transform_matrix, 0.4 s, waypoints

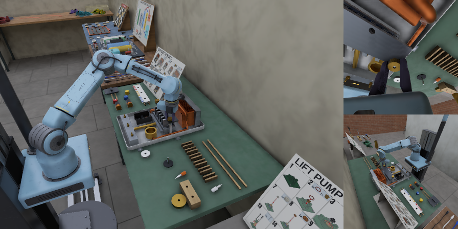R 626 23 104, 0 0 -100, 70 -72 0, 25. Base. Camera 284 -843 772, 30 77 -57, 92 -38 -3
matrix: 0.716 0.699 -0.002 0.626 0.699 -0.716 0.001 0.023 -0.001 -0.003 -1.000 0.104; gripper: 0.025
base: 0.000 0.000 0.000

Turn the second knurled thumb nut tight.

matrix: 0.988 -0.152 -0.007 0.614 -0.152 -0.988 -0.008 0.020 -0.005 0.009 -1.000 0.102; gripper: 0.000
